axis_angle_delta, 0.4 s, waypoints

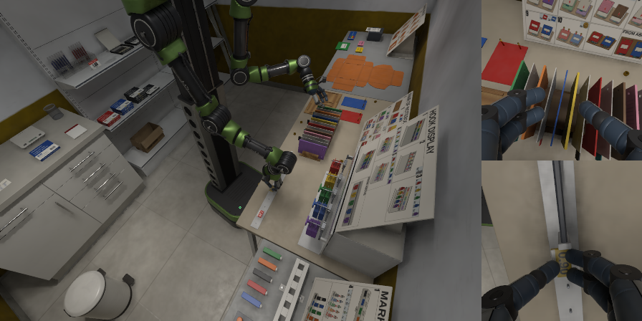R 467 -130 49, 3 0 -100, 98 20 3, 5, tips 0 -10 145, 12 12 147, -12 12 147. L 430 399 215, 60 22 -77, 34 -94 0, 36, tips 0 27 145, 12 -26 147, -12 -26 147. Base. Camera 825 -608 996, -49 41 -77, 74 66 -12

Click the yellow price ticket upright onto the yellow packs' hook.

right position: 0.6 1.0 6.2; rotation: 0.21 -0.98 0.00 26.6; gripper: 0.0; thumb: 0.0 2.7 -1.7; index: 0.0 -2.3 -1.2; middle: 0.0 -2.4 -1.3
left position: -0.1 0.0 0.0; gripper: 3.6; thumb: 0.0 0.0 0.0; index: 0.0 0.0 0.0; middle: 0.0 0.0 0.0
base: 0.0 0.0 0.0
